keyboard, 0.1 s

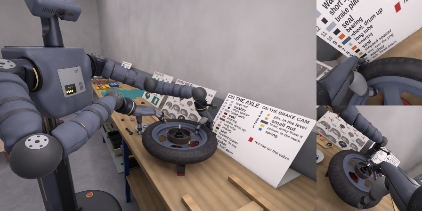R -26 347 695, 31 94 14, 83 -34 44, 96, tips 15 -14 123, 21 105 124, 4 105 126, -13 107 122, -28 103 103. L 247 449 823, -30 94 -17, -84 -34 -42, 63, tips 15 -6 124, 21 -83 125, 4 -84 125, -12 -85 122, -28 -82 109. Base. Camera 523, 1 34 94, 100 -2 0

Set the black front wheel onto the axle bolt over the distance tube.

R> r1 L> x14
